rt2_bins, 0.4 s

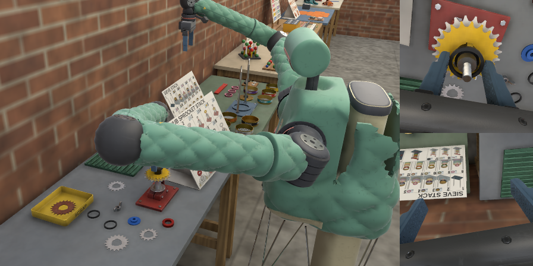R 609 -591 1260, 0 0 -100, 0 100 0, 110. L 570 57 967, 0 0 -100, 17 99 0, 44. Base. Camera 188 1299 1738, 16 -88 -44, -98 -20 4

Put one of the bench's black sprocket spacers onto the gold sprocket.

0 128 128 128 128 128 128 0 128 128 124 128 128 128 174 128 128 128
